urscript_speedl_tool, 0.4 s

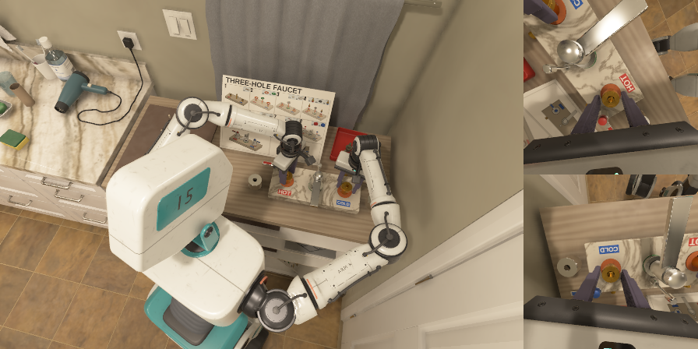R 301 1040 551, 0 100 0, -90 0 43, 48. L 85 1040 599, 0 100 0, -60 0 -80, 48. Base. Camera 1115, -1 86 50, 100 1 0

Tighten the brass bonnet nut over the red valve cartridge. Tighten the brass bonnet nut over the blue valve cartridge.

speedl(in_tool([0.000, 0.000, 0.000, 0.00, 0.00, -0.01]), a=5) # right
rq_move(239) # right
speedl(in_tool([0.000, 0.000, 0.000, 0.00, 0.00, 0.00]), a=5) # left
rq_move(239) # left
set_base([0.000, 0.000, 0.000])
